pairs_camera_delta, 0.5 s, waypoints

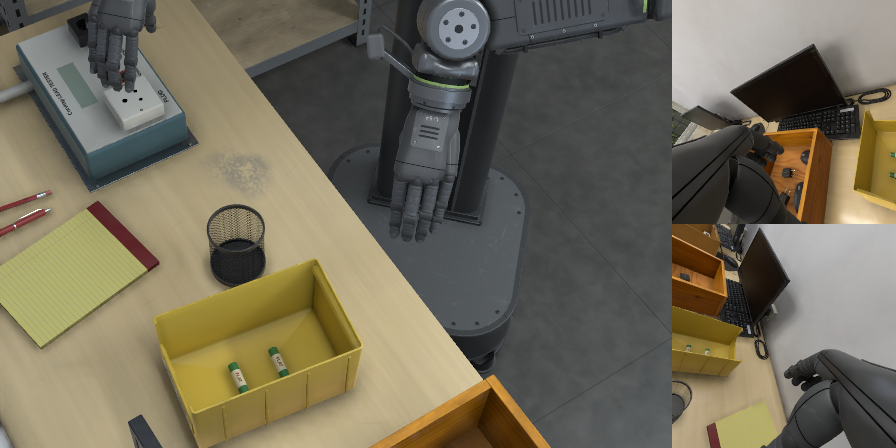R -241 -206 1314, -4 56 82, -22 80 -56, 81, tips 13 -10 103, 18 89 104, 3 90 105, -11 90 102, -24 88 86. L 80 -32 1201, -4 56 82, 22 -80 56, 81, tips 13 10 103, 18 -89 104, 3 -89 105, -11 -90 102, -24 -88 86. Camera 1358, 4 -57 -82

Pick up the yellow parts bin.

R: position x=+16 y=+15 z=+0 rotation rx=-0.6 ry=+0.7 rz=+1.5 grip=-20 thumb thumb_x=+0 thumb_y=+13 thumb_z=+1 index index_x=+0 index_y=-15 index_z=+2 middle middle_x=+0 middle_y=-14 middle_z=+0 ring ring_x=+0 ring_y=-14 ring_z=+0 little little_x=+0 little_y=-9 little_z=+4 | L: position x=+21 y=+6 z=-3
